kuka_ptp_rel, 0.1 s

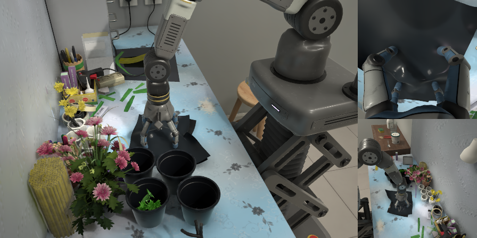R joints 10 56 102 0 22 51, 394 -65 12, 0 0 -100, 49 -87 0, 103, tips 0 -58 123, 58 0 123, 0 58 123, -60 0 123. Torso joints 234. Camera 563 639 628, -24 -76 -61, -95 31 0

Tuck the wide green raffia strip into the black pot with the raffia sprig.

PTP_REL {A1 -0.03, A2 0.13, A3 -0.37, A4 0.05, A5 0.34, A6 0.23}
GRIP(102.5)
